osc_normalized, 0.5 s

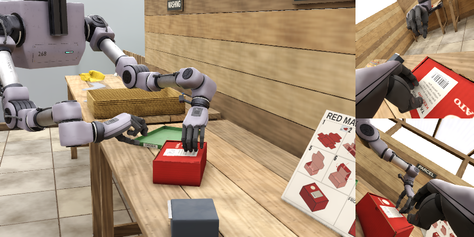R 621 -64 164, 24 74 -63, 19 60 78, 20, tips 15 29 124, 22 64 125, 5 64 125, -11 40 66, -27 38 59. L 681 117 105, 1 -3 -100, -38 92 -4, 26, tips 15 -26 124, 22 -68 125, 5 -68 125, -13 -68 122, -33 -69 109. Base. Camera 1552 -941 523, -64 73 -23, 75 66 1

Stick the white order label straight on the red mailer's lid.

[0.008, -0.045, 0.017, 0.015, -0.014, 0.005, 0.59, 0.000, 0.000, 0.000, 0.000, 0.000, 0.000, 0.000, 0.000, 0.000, 0.000, 0.000, 0.000, 0.000, 0.000, 0.000, -0.106, -0.068, -0.085, 0.000, 0.000, 0.000, 0.45, 0.000, 0.000, 0.000, 0.000, 0.000, 0.000, 0.000, 0.000, 0.000, 0.000, 0.000, 0.000, 0.000, 0.000, 0.000, 0.000, 0.000, 0.000]
